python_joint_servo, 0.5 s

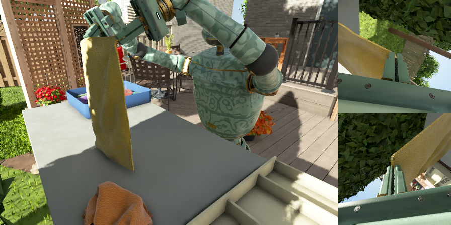R joints 126 26 -65 63 -108 71 88, 747 -99 1206, 67 61 -42, -51 -2 -86, 3. L joints 132 22 -70 70 90 -96 -17, 740 134 1212, 85 -9 -51, 51 1 86, 3. Torso joints 151. Base. Camera 975 620 1232, -58 -72 -39, -78 62 1
right.servo_j([2.193, 0.452, -1.128, 1.093, -1.884, 1.245, 1.529])
right.gripper.move(0.003)
left.servo_j([2.298, 0.381, -1.215, 1.219, 1.568, -1.667, -0.301])
left.gripper.move(0.003)
torso.move(0.151)
base.move(0.000, 0.000, 0.000)

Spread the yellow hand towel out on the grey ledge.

right.servo_j([2.230, 0.344, -1.094, 0.873, -1.878, 1.139, 1.380])
right.gripper.move(0.000)
left.servo_j([2.309, 0.304, -1.190, 1.048, 1.381, -1.470, -0.463])
left.gripper.move(0.000)
